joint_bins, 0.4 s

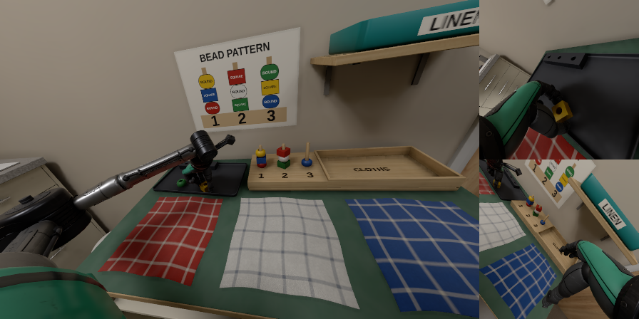R joints 99 55 -42 107 -89 92 -173, 515 -189 265, 9 0 -100, 74 67 7, 96, tips 15 -12 123, 21 106 124, 4 106 125, -13 107 122, -28 104 102. L joints 67 74 -49 112 46 -107 100, 505 435 21, 0 0 -100, -28 -96 0, 46, tips 15 -16 125, 24 -77 126, 6 -77 126, -10 -40 66, -21 -39 60. Torso joints 140. Base. Head 32 17. Camera 201 49 380, 71 50 -50, 50 -85 -14

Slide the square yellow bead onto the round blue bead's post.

128 128 128 128 128 128 128 255 128 128 128 128 128 128 128 128 128 128 128 128 128 128 128 128 128 128 128 128 128 128 88 128 123 128 128 135 128 128 131 128 128 128 128 128 128 128 128 128 128 128 128 128
